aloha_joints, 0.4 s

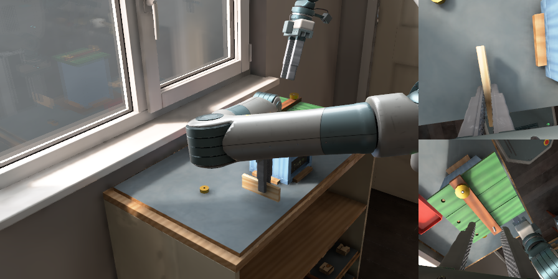R joints 132 37 -124 112 -51 54 14, 547 -106 344, 4 38 -93, -68 69 25, 46. L joints 84 33 -99 118 -101 81 -100, 504 115 75, 0 -1 -100, -11 -99 1, 11. Torso joints 698. Base. Camera -33 1121 816, 52 -72 -45, -82 -57 -4
[1.462, 0.580, -1.731, 2.061, -1.765, 1.411, -1.746, 0.08, 2.304, 0.647, -2.159, 1.962, -0.887, 0.939, 0.247, 0.36, 0.698, 0.000, 0.000, 0.000]

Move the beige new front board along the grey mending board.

[1.459, 0.572, -1.739, 2.053, -1.770, 1.416, -1.744, 0.00, 2.485, 0.482, -2.435, 1.946, -0.744, 0.902, 1.099, 0.36, 0.699, 0.000, 0.000, 0.000]
